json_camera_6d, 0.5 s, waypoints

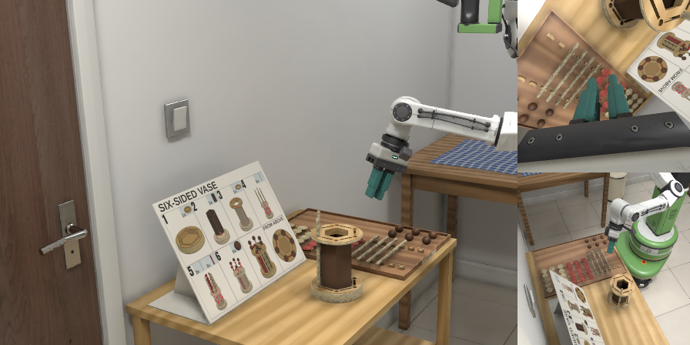R 298 54 1811, -33 93 19, -88 -23 -41, 17. Base. Camera 774, -3 -96 -28
{"arm": {"position": [0.298, 0.054, 1.811], "rotation": [0.336, 0.305, -0.891, -0.883, -0.226, -0.411], "gripper": 0.017}, "base": [0.000, 0.000, 0.000]}

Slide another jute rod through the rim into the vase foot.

{"arm": {"position": [0.371, 0.087, 1.907], "rotation": [-0.085, -0.088, -0.992, -0.956, -0.272, 0.106], "gripper": 0.017}, "base": [0.000, 0.000, 0.000]}
